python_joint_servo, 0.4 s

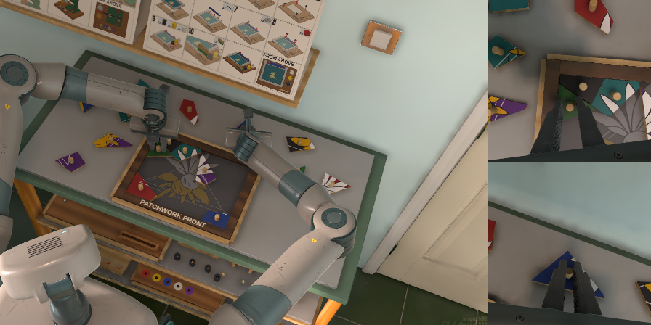R joints 88 28 -103 87 -135 46 66, 849 -92 43, 71 21 -67, 28 -96 -1, 12. L joints 109 23 -122 95 95 -64 -98, 678 127 47, 18 5 -98, 23 -97 0, 23. Torso joints 602. Base. Camera -192 -312 1451, 54 11 -83, 34 -93 10
right.servo_j([1.541, 0.484, -1.793, 1.512, -2.359, 0.809, 1.149])
right.gripper.move(0.012)
left.servo_j([1.909, 0.393, -2.129, 1.654, 1.664, -1.109, -1.712])
left.gripper.move(0.023)
torso.move(0.602)
base.move(0.000, 0.000, 0.000)

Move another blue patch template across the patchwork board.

right.servo_j([1.575, 0.497, -1.783, 1.538, -2.321, 0.834, 1.130])
right.gripper.move(0.000)
left.servo_j([1.942, 0.404, -2.111, 1.661, 1.686, -1.137, -1.723])
